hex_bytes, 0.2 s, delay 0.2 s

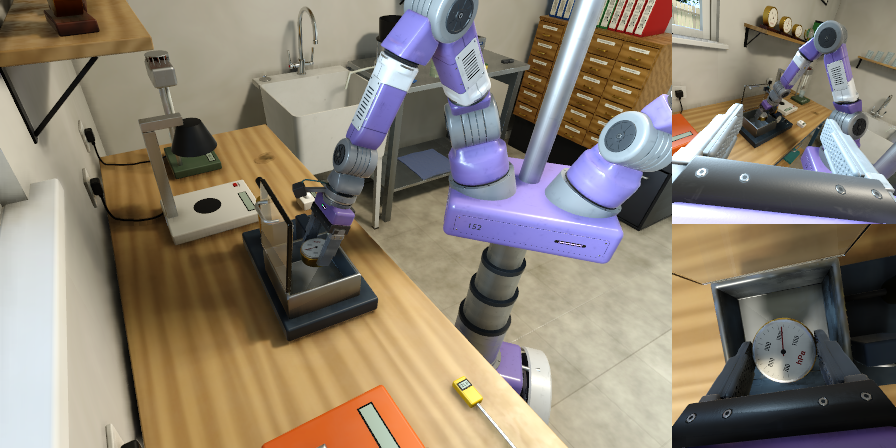R -37 600 686, -35 92 -17, -43 0 90, 70. L 486 254 487, -90 7 44, 43 -9 90, 94. Camera 739, 1 61 79, 100 -1 0

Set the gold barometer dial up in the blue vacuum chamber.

7BA7FE9458008008005118008007FF800800800000
